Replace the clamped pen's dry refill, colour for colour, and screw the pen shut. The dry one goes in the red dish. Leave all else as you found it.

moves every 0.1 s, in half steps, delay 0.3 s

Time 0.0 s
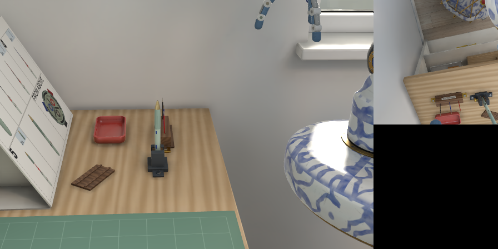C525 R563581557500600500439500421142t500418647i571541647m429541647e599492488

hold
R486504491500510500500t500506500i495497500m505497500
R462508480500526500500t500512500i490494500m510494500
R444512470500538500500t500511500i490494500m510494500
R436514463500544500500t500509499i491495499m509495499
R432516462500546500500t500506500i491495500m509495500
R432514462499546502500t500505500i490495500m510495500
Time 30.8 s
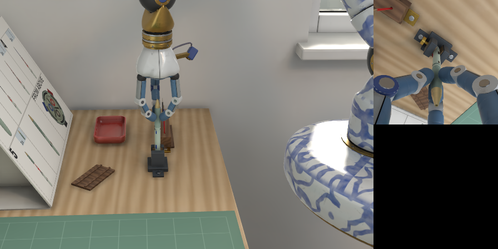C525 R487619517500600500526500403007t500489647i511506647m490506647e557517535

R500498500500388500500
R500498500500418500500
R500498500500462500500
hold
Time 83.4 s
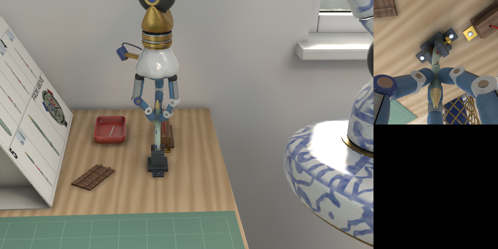C525 R487619517501600500588500547007t500489646i510506647m489506646e551507503

R500500500500390500500t500496500i503501500m497503500
R502498501500390500500t500497500e506506533
R500498500500390500500i503502500m498501500
R500500500500390500500t500499500
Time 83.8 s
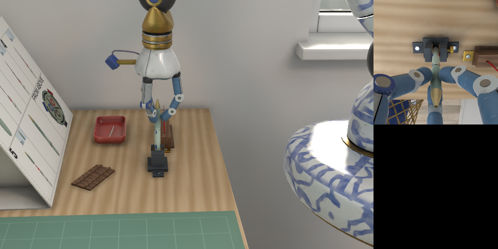C525 R487619517500600500534500594012t500486646i512507647m487507647e552507507

R500500500500390500500t500499500
R500500500500390500500
R501500503500390500500
R500500500501390498500
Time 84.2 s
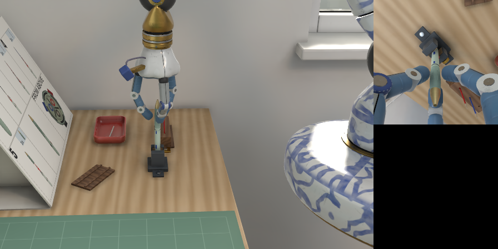C525 R487619517500600500454500589018t500483646i515508647m484509647e553508513

R500500500501390498500e504512535
R500500500500390500500
R500500500500392500500
R500500500500392500500
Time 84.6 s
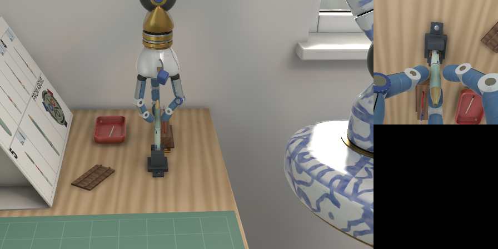C525 R487619517500600500404500527019t500483646i516509647m484509647e554510519

R500500500500390500500
R500500500500390500500e505520539
R500500500500392500500
R500500500500390500500
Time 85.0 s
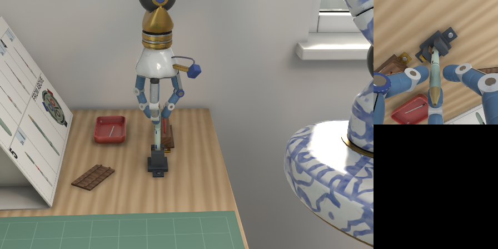C525 R487619517500600500415500447019t500482646i516509647m484509647e555512526

R500500500501390498500
R500500500502390501500
R500500500500390500500
R502498501500392500500e503530537
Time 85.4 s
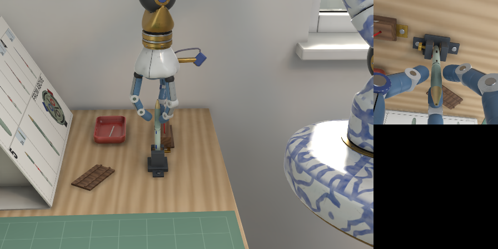C525 R487619517500600500481500402019t500482646i516509647m484508647e556516534

R500500500500392500500
R500500500500390500500
R500500500502390501500
R500500500502398501500e500532527
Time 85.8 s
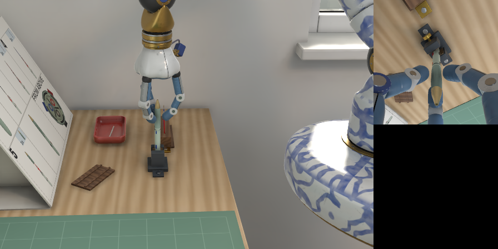C525 R487619517500600500559500420019t500482646i516509647m484508647e557522541

R500500500500436500500
hold
hold
hold
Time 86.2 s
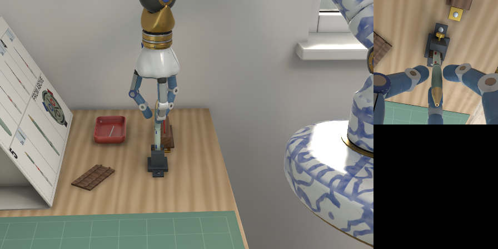C525 R486619517500600500599500487019t500482646i516509647m484508647e557528548

Rt500504500i495497499m504498500
hold
R502500501t500504500i495497500m505498500
Rt500504500i496498500m505498500
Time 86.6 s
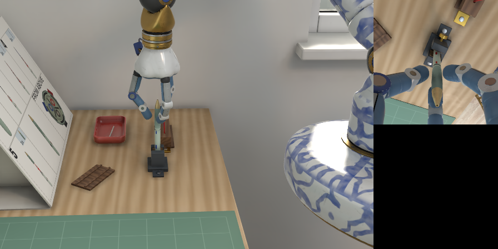C525 R486619517500600500600500497019t500483646i516509647m484508647e557530549

Rt500504500i501500500m501500500
Rt500504500
Rt500502499i495497498m505497497
Rt500505497i490495496m510494495
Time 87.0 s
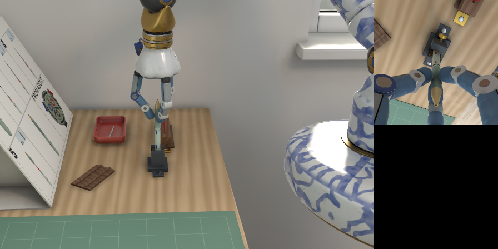C525 R487619517500600500600500496010t500488647i511506647m488507647e558530549

Rt500504497i491495496
Rt500505497i491496496m510495495
R500500500500524500500t500506497i491496495m511495495
R500500500500568500500
R500498500500600500500i490496495m511495494
R500500500500610500500t500507496i488495494m512494493
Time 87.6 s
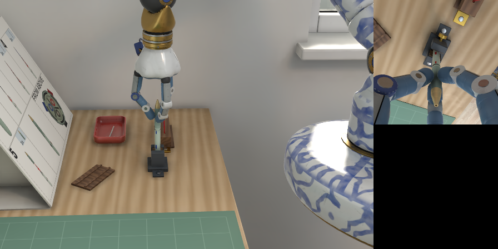C525 R487619517500600500600500494008t500489646i511505647m489505647e558530549

R500500500500610500500t500508495i487495493m513493492e496474472
R500498500500612500500t500508496
R500500500500612500500i486496493
R501500498500610500500
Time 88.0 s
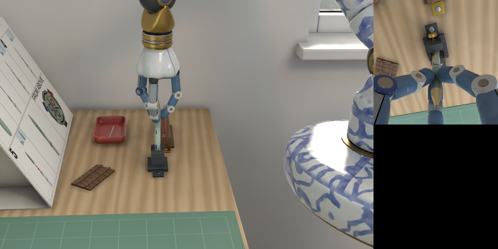C525 R487619517500600500571500430007t500489646i511504646m490506647e557524543

R500498500499610502500
R498498499499612502500
R498500499500610500500e495484469
R498500499500610500500i485497493m512492493
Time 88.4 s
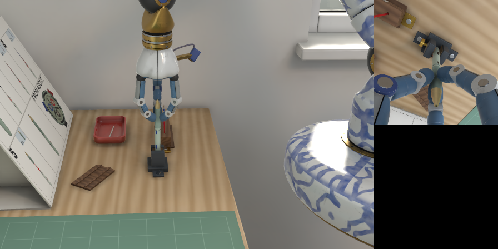C525 R487619517500600500495500400007t500489646i511504646m490506646e556518536

R498500499500610500500
R498500499500610500500
R498500499500610500500
R500500500499612502500
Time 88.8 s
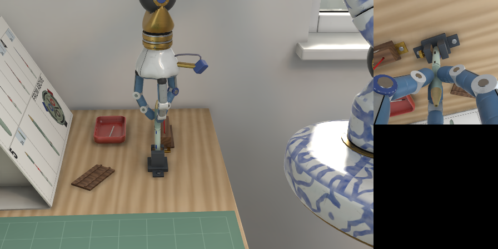C525 R487619517500600500423500436007t500489646i511504646m490505646e556514529

R498500499499610502500
R500500500500610500500e494492477
R499500502500612500500
R499500502500612500500
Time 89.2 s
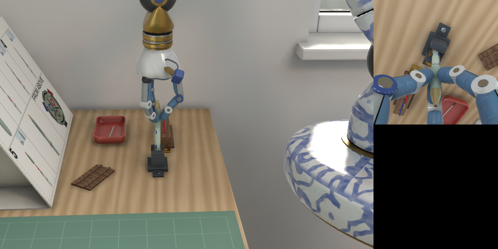C525 R487619517500600500401500514007t500489646i510504646m489505646e555510521

R500500500500610500500
R500500500500610500500
R500500500500610500500
R500500500500610500500
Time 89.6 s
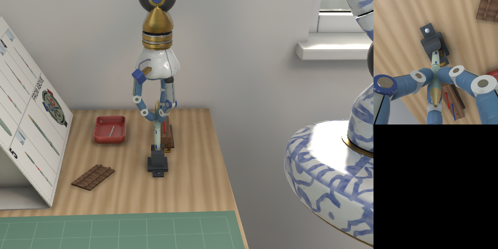C525 R487619517500600500444500583007t500489646i510505646m489505647e553509515

R500500500500610500500
R500500500500612500500
R500500500500612500500
R500500500500610500500
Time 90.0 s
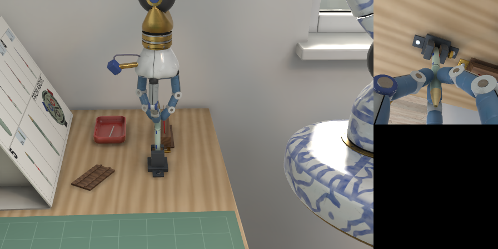C525 R487619517500600500523500597007t500489646i510505646m489505647e552508509

R500500500500586500500e498500487
R502500501500542500500
Rm513494493
hold
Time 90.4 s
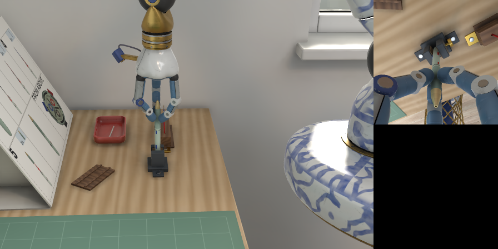C525 R487619517500600500586500550007t500489646i510505646m489505647e551507503

hold
R500500500500494500500t500504498i493498497m507497497
R500500500500482500500t500501500i499500500m500499500
R500500500500446500500t500499500i501500500m499500500
R500500500500410500500t500498500i501501500m499501500
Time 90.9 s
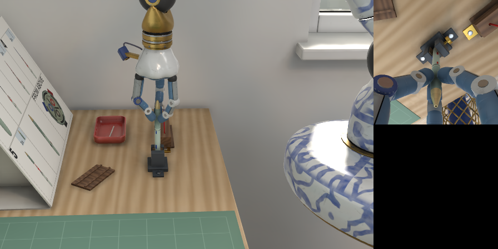C525 R487619517500600500591500541007t500489646i510505646m489505647e551507503

R500500500500394500500t500498499i502501499m499501499
R500500500500390500500t500497499i502501499m498502499
R500500500499390502500t500496500i504501500m497502500
R500500500499390502500t500498500i503502500m497502500
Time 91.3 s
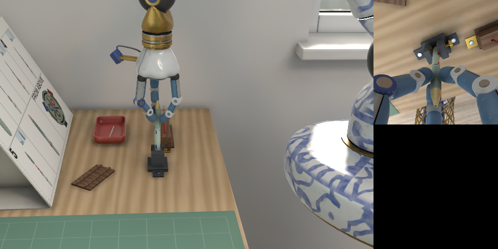C525 R487619517500600500569500572010t500487646i512506647m487505647e551507505

R502500501500390500500t500498500m498502500e507504531
R500500500500390500500t500499501m500502500
R500500500500390500500
R500498500500390500500
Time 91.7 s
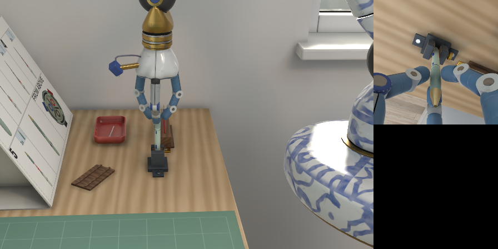C525 R487619517500600500493500600017t500484646i515507646m484507647e552508510

R500498500500390500500
R500500500500390500500
R500500500500392500500e506512535
R500500500500392500500
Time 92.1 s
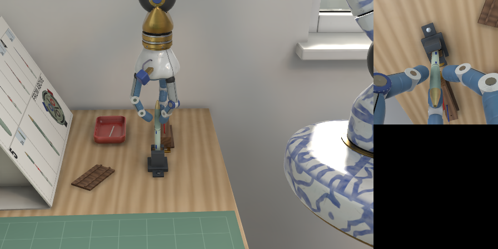C525 R487619517500600500422500563019t500482647i515509646m484509647e554509516

R501500503500390500500
R500500500500390500500
R500500500501390498500
R500500500500390500500e503520537
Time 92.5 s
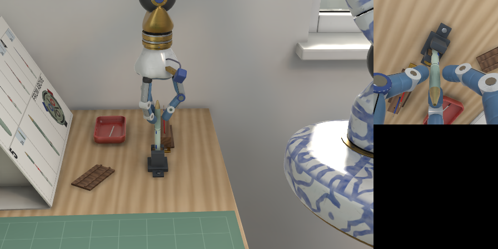C525 R487619517500600500401500486019t500482647i515509646m484509647e555511523

R500500500500390500500
R500500500500392500500
R500500500500390500500
R500500500500390500500e503526537
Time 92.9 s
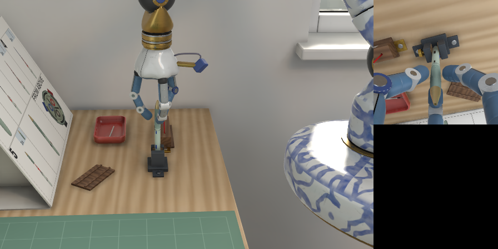C525 R487619517500600500443500418019t500482647i515509646m484509647e556514530

R502500501502390501500
R500500500502390501500
R500500500500390500500
R500500500501390498500e501534536
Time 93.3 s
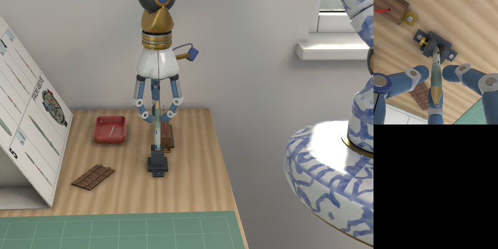C525 R487619517500600500522500402019t500482647i515509646m484509647e557519538

R500500500501390498500
R500500500500398500500
R500500500500438500500
R502500501500478500500
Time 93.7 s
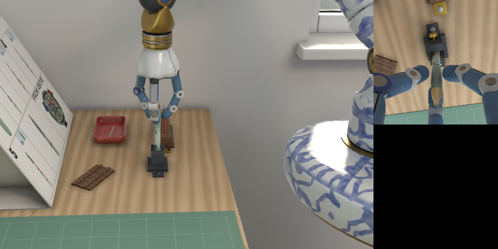C525 R487619517500600500587500450019t500482647i515509646m484509647e557526545

hold
R500498500500500500500
hold
Rt500503500i498499500m503499500
